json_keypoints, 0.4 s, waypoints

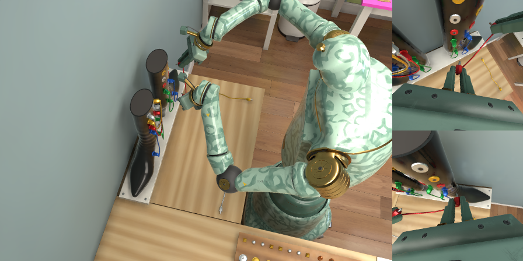R 597 -186 273, 55 20 -81, 34 -94 0, 14. L 543 -33 268, 43 -37 -82, -65 -76 0, 12. Base. Camera 348 730 1459, 9 -47 -88, -97 -22 2
{"right": {"points": [530.7, -210.8, 370.5, 591.0, -170.4, 273.4, 602.7, -202.5, 273.4]}, "left": {"points": [491.2, 12.2, 366.5, 532.8, -44.9, 268.2, 553.9, -20.2, 268.1]}, "base": [0.0, 0.0, 0.000]}

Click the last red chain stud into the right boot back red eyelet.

{"right": {"points": [530.6, -210.7, 370.7, 593.3, -176.9, 273.6, 600.2, -195.7, 273.5]}, "left": {"points": [490.3, 12.1, 366.2, 536.4, -40.1, 267.9, 549.5, -25.0, 268.1]}}
